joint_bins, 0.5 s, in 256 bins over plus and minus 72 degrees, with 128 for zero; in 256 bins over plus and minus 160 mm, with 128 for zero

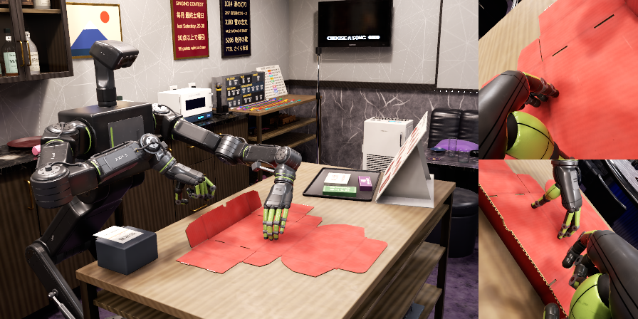R joints 77 47 -76 131 49 -72 58, 430 -76 104, 11 9 -99, 88 46 14, 30, tips 16 16 107, 16 78 108, 6 44 74, -9 40 66, -21 39 59. L joints 69 10 -50 43 82 -77 -62, 617 52 14, 2 -2 -100, -13 99 -2, 96, tips 13 9 124, 20 -101 126, 2 -105 123, -12 -103 122, -28 -102 104. Torso joints 348. Base. Camera 1269 -1194 592, -51 83 -25, 85 52 -3

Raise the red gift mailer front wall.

127 161 138 133 167 139 106 81 128 128 128 128 128 128 128 128 128 128 128 128 128 128 128 128 128 128 128 128 128 128 220 128 131 127 129 127 128 128 127 128 128 128 128 128 128 128 128 128 128 128
